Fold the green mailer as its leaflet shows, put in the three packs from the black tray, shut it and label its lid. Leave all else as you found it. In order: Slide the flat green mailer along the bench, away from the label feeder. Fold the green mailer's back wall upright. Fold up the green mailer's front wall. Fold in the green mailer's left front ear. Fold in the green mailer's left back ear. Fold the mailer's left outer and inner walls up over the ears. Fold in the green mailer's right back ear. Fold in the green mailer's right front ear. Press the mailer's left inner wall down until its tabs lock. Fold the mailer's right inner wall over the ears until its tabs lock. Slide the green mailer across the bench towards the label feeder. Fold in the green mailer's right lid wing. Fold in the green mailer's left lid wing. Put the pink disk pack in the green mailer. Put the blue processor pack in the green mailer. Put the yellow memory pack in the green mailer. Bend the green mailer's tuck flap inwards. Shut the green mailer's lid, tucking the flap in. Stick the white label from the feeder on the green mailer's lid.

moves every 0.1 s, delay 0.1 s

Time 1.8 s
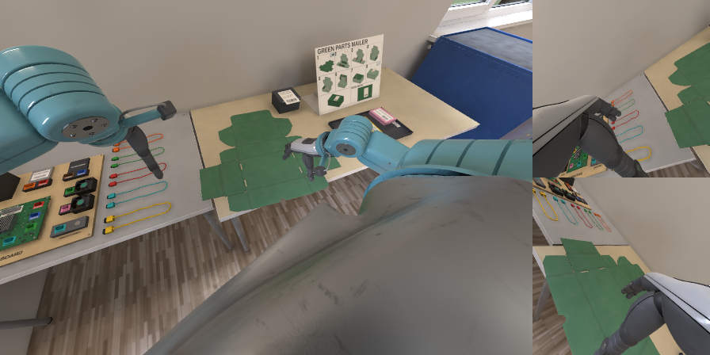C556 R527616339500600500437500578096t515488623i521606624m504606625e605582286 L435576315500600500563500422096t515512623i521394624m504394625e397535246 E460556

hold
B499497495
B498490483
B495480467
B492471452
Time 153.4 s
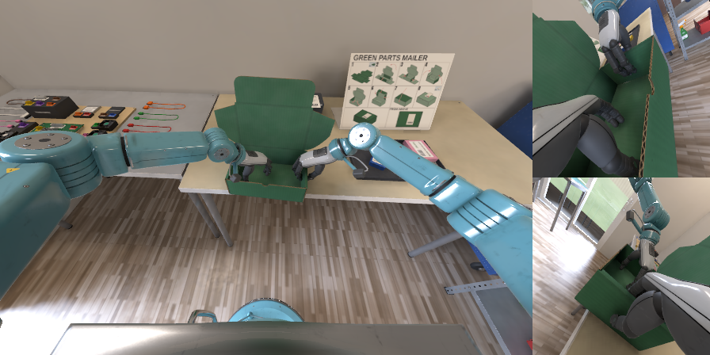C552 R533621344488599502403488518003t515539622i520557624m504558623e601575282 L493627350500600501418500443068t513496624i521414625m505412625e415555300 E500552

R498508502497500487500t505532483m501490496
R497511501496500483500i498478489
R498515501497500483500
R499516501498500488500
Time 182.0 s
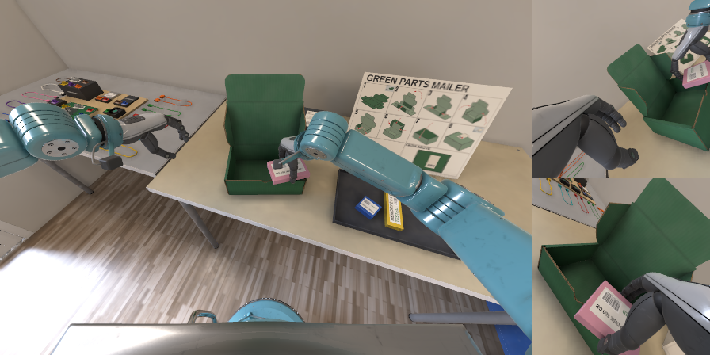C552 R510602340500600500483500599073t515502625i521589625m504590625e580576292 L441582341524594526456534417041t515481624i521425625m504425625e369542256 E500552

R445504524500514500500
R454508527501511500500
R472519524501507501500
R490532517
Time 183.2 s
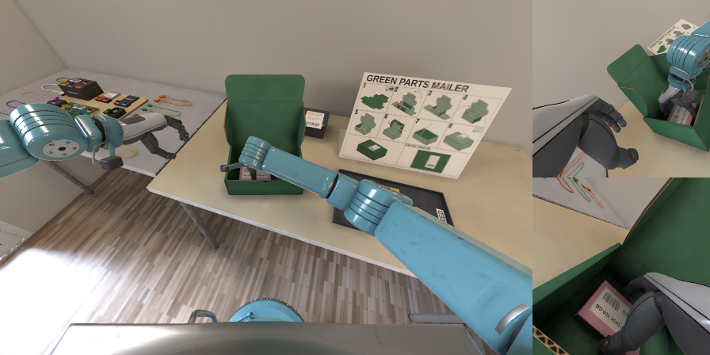C552 R491625354500600500500500600076t515500624i521591625m504592625e555579292 L441582341524593526456534417041t515481624i521425625m504425625e369542256 E500552

Rt500498500i500502500m500503500
Rt500495500i500507500m500507500
Ri500507500
Rt500498500
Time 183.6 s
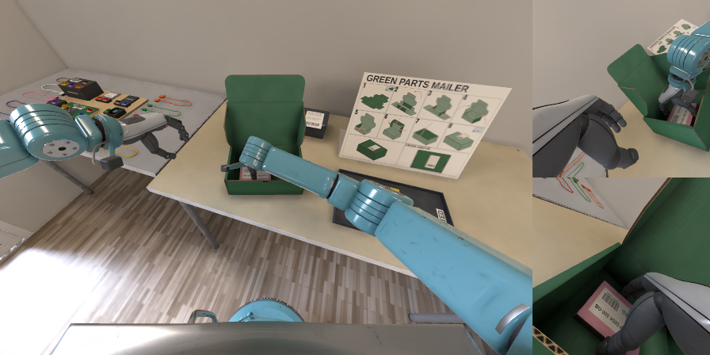C552 R491625354500600500500500600087t515495624i521598625m504598625e555579292 L441582341524593526456534417041t515481624i521425625m504425625e369542256 E500552

hold
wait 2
R500478500
R500457498
R502449490
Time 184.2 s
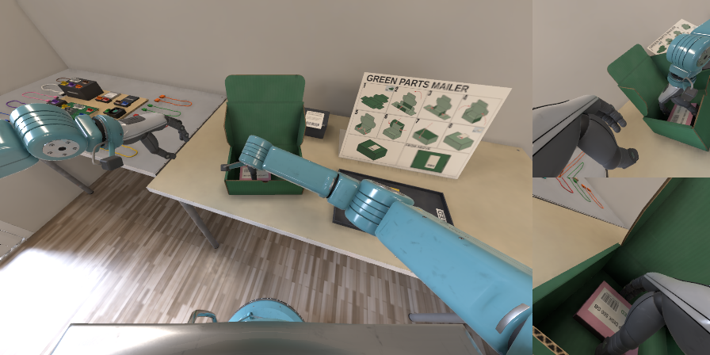C552 R491619354499600500500500600089t515495624i521599625m504599625e556577294 L441582341524594526456534417041t515481624i521425625m504425625e369542256 E500552

R508454481500498499500e514487508
R529469472499492499500e539497502
R552484468499487500500e564505491
R565494473499484500500e575506482
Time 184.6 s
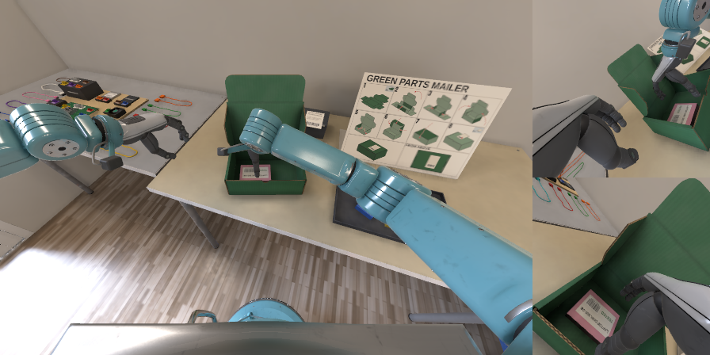C552 R499603345500600500493500600089t515495624i521599625m504599625e572575294 L441582341525593526456534417041t515481624i521425625m504425625e369542256 E500552

R567497482499483500500e575499476
R566499489499482500500
R567500492499482499500t500503500i500496500m500497500
R566501492499484499500t500505500i500494500m500495500
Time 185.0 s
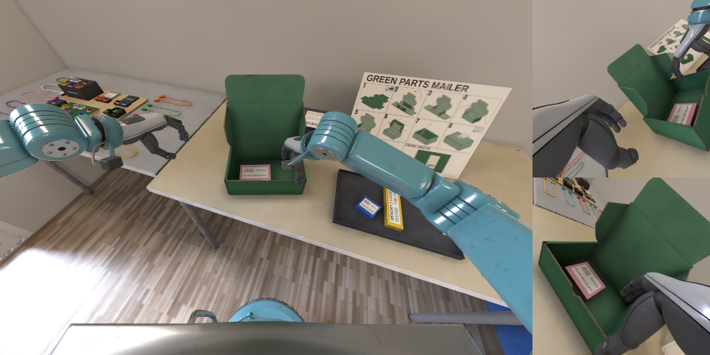C552 R527601337500600500468499595088t515495624i521599625m504599625e602573281 L441582341524593526456534417042t515481624i521425625m504425625e369542256 E500552

R562503490500486500500t500503500i500498500m500499500
R559507485500487500500t500505501i500497501m500498500
R558512480499488500500t500501500i500499500m500498500
R556516476499489500500t500505500i500496500
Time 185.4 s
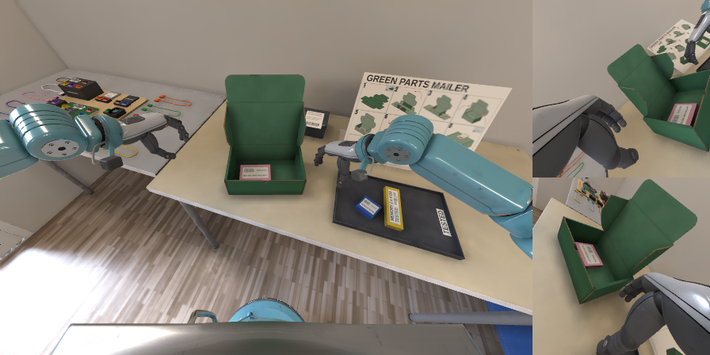C552 R554603332500600501449500586079t515501625i521594626m504595625e623565262 L441582341524593526456534417042t515481624i521425625m504425625e369542256 E500552

R555519474500490500500t500510500i500493500m500497500
R553519473500492500500t500498500i500501500m500499500
R548517475500493500500
R530510485m500501500
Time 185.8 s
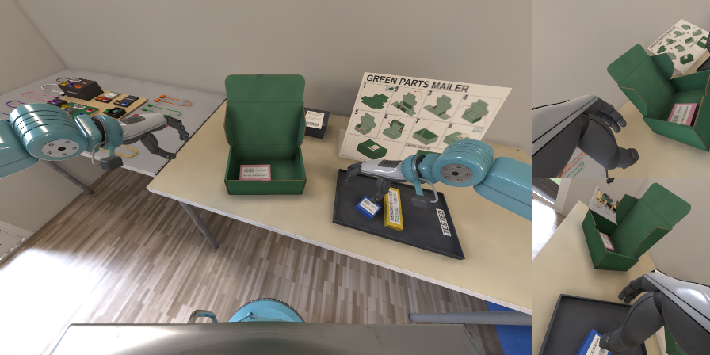C552 R576611320500600500438500578072t515504625i521591626m504593625e634551242 L441582341524593526456534417042t515481624i521425625m504425625e369542256 E500552

hold
R501501500
hold
R500503500t500501500i500498500m500497500
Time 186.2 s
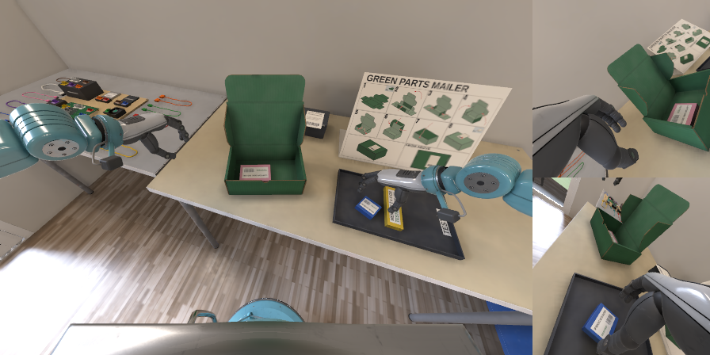C552 R582613318500600500436500577078t515500625i521593626m504593625e634549240 L441582341524594526456534417042t515481624i521425625m504425625e369542256 E500552

R499518501t500503500i500496500m500495500
R500532501i500496500m500495500
R501531500500501500500t500503500i500497500
R500520500t500503500
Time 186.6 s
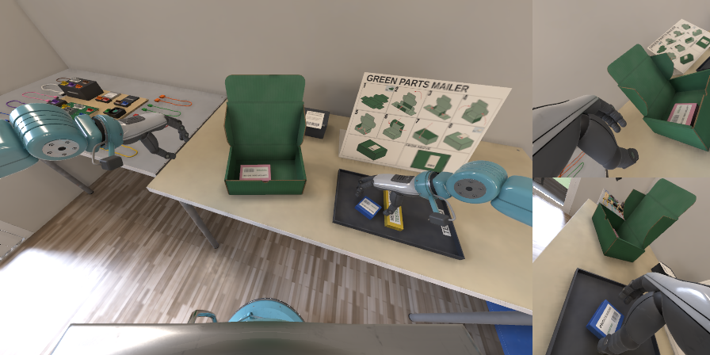C552 R582621318500600500436500577071t515503625i521589626m504589625e633553242 L441582341524594526456534417042t515481624i521425625m504425625e369542256 E500552

R499510500t500501500m500499500
Rt500506500i500495500m500497500
Rt500499500i500501500m499500500
Rt500504500i500497500m500498500
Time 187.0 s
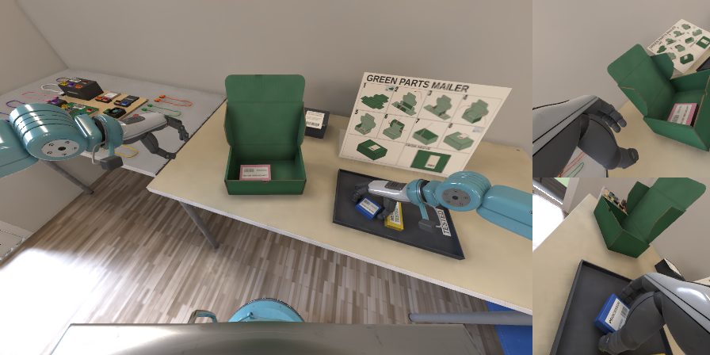C552 R581625318500600500436500577064t515507625i521586626m504586625e633555242 L441582341524593526456534417042t515481624i521425625m504425625e369542256 E500552

Rt500500499m500498500
Rt500506500i500492500m500492500
Rt500510500i500490500m500490500
Rt500505500i500498500m500499500
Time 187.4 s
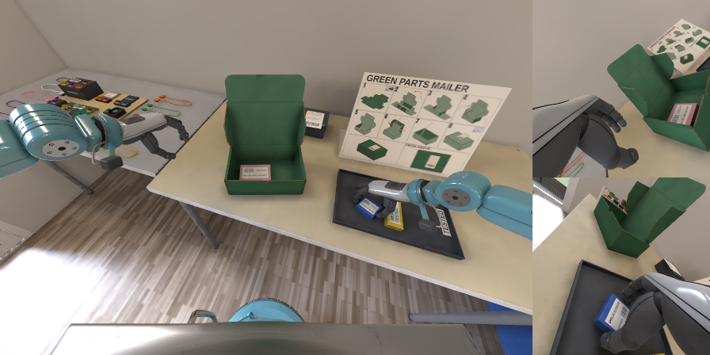C552 R581625318500600500436500577053t515511625i521580626m504580625e633555242 L441582341524593526456534417042t515481624i521425625m504425625e369542256 E500552

Rt500510499i500496499m500499499
Rt501516498i500492499m500497499
Ri500490499m500495499
Rt501515498i499488499m500492499
hold
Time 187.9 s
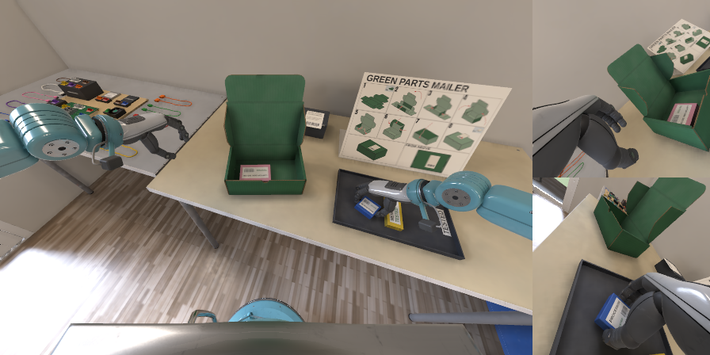C552 R581625318500600500436500577051t515514624i521580625m504580625e633555242 L441582341524593526456534417042t515481624i521425625m504425625e369542256 E500552

R500497500
R500483500t501516498
R500470500
R500477499 L500500500
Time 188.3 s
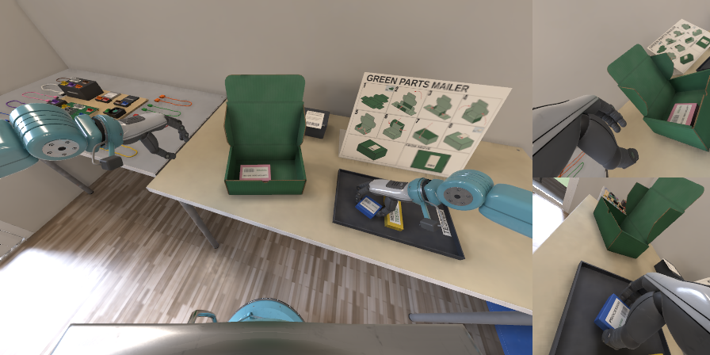C552 R582620318500600500436499577050t515513624i521579626m504579625e634551241 L441582341524594526456534417042t515481624i521425625m504425625e369542256 E500552

R500491499
hold
hold
R480482515499504500500e495510517
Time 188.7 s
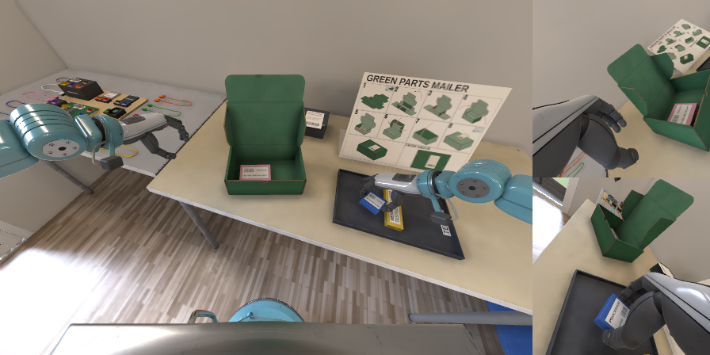C552 R581616318500600500436500577050t515513624i521579626m504579625e634550241 L441582341524594526456534417042t515481624i521425625m504425625e369542256 E500552

R459466528499508500500e487524535
R447465532500510499500
R443476527500511499500
R438484523501511500500
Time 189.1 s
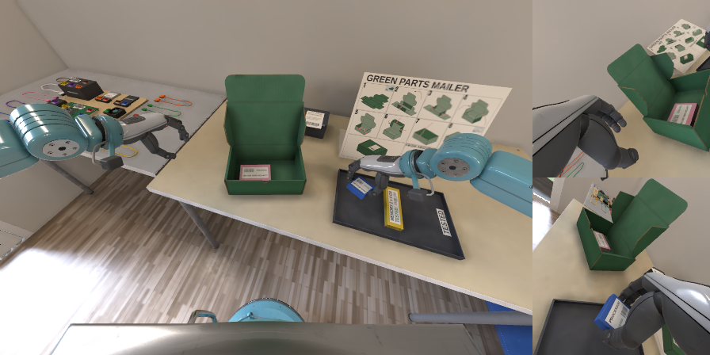C552 R565605329500600499446501584050t515513624i521579626m504579625e625562259 L441582341524594526456534417042t515481624i521425625m504425625e369542256 E500552

R433490519501511500500
R430495515500514500500
R431499513500519500500
R437502515501524500500
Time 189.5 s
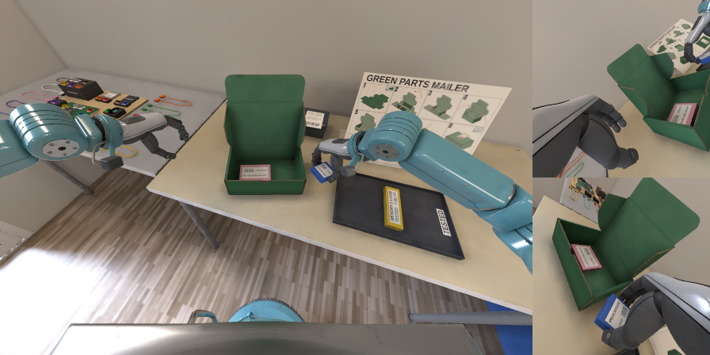C552 R536601337500600499463501593050t515513624i521579626m504579625e602573281 L441582341524594526456534417042t515481624i521425625m504425625e369542256 E500552

R447504521501526500500e436508533
R463509529501522501500t500516498
R478516534500515501500
R491528527500508500500
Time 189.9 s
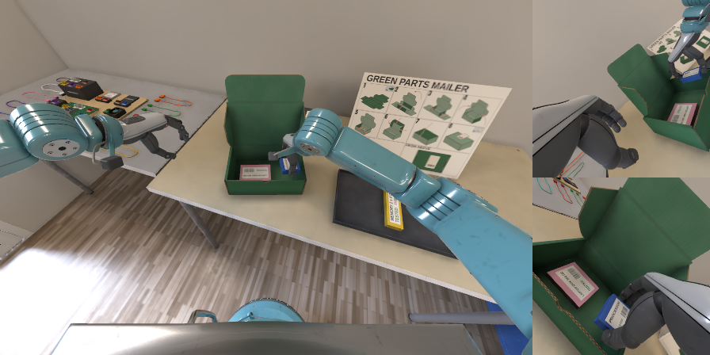C552 R517604347500600500496500600050t515513624i521579626m504579625e580576292 L441582342524594526456534417042t515481624i521425625m504425625e369542256 E500552

R498537516
R501540507
R502537504
R501528502
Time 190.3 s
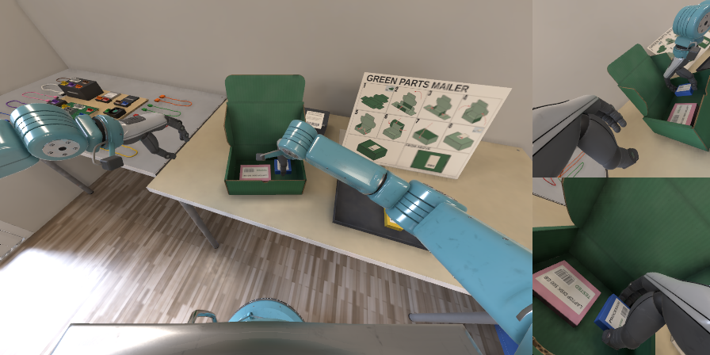C552 R515619354500600499501501600050t515513624i521578626m504579625e576581290 L441582342524594526456534417042t515481624i521425625m504425625e369542256 E500552

R501518500t500512499i500492499m500496499
R500509500t500504500i500497500m500499500
Rt500499500i500501500m500501500
Rt500499500m500501500
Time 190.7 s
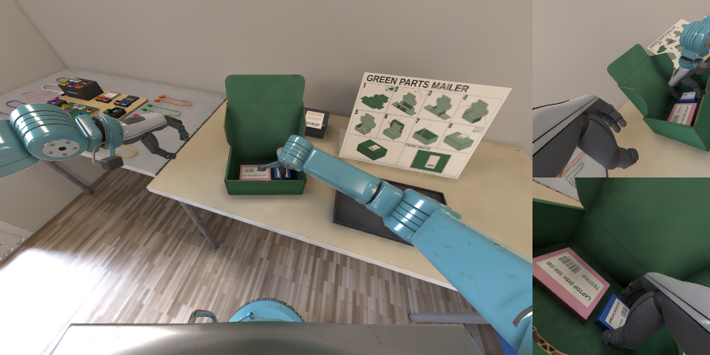C552 R515625354500600500500500600052t515512625i521579626m504580625e576583288 L441582342524593526456534417042t515481624i521425625m504425625e369542256 E500552

Rt500499500i500502500m500502500
Rt500498500i500502500m500502500
Rt500495500i500506500m500505500
Rt500494500i500507500m500506500
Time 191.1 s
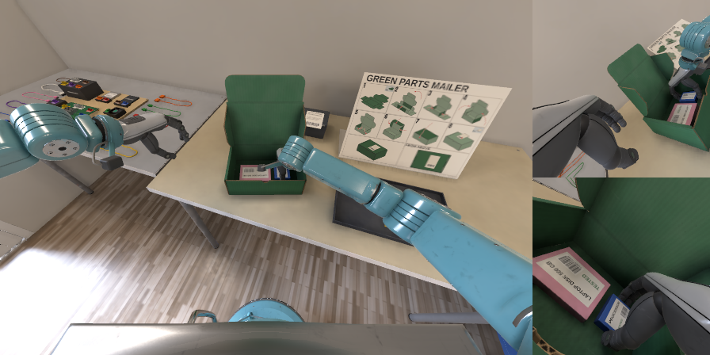C552 R515625354500600500500500600057t515510625i521582626m504582625e576583288 L441582342524593526456534417042t515481624i521425625m504425625e369542256 E500552

Rt500496500
Rt500499500
hold
hold
R500478499e504490506
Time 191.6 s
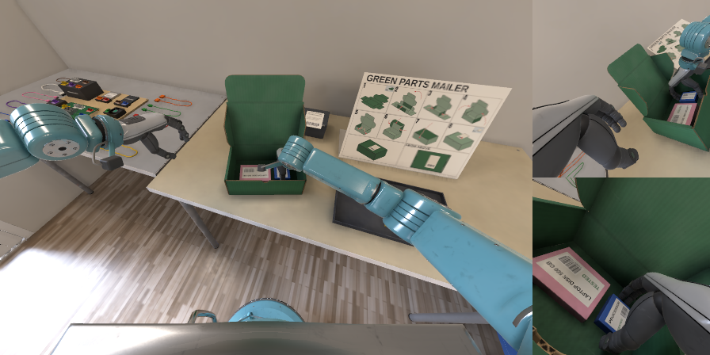C552 R515625354500600500500500600067t515506625i521588626m504587625e576583288 L441582342524593526456534417042t515481624i521425625m504425625e369542256 E500552

R501457497e506482511
R502448488500498500500
R506452477500495500500
R521466466500486500500
